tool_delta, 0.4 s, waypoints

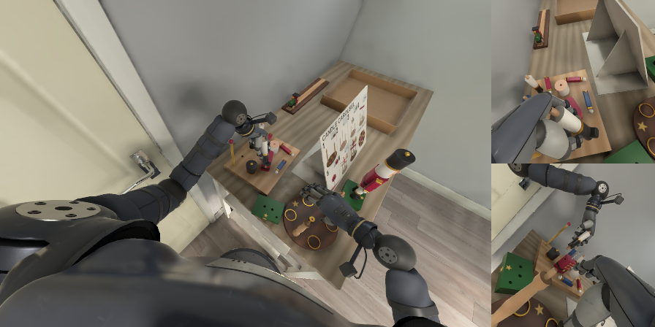R 228 541 190, -14 88 45, -58 -44 69, 96, tips 15 -12 123, 21 106 124, 4 106 125, -13 107 122, -28 104 102. L 66 507 381, 20 89 -42, -44 -30 -85, 12, tips 14 -34 123, 24 -66 126, 6 -56 124, -10 -43 56, -22 -42 51. Base. Head 17 56. Camera 696, 0 83 56, 100 0 0

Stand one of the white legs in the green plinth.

R500500500 L532533542506503534488t506475490i496521493m500504498r500501500l501501501 B500500500
